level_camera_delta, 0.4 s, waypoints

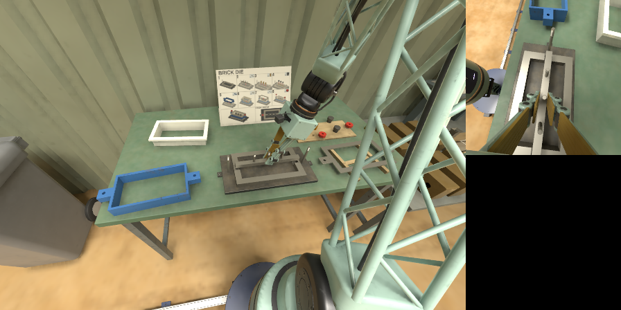R 159 567 495, -32 95 -5, -15 0 99, 19. Base. Head -11 48. Camera 648, 0 74 67, 100 0 0

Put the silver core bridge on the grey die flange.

R501500500500500500489 B500500501 E496500
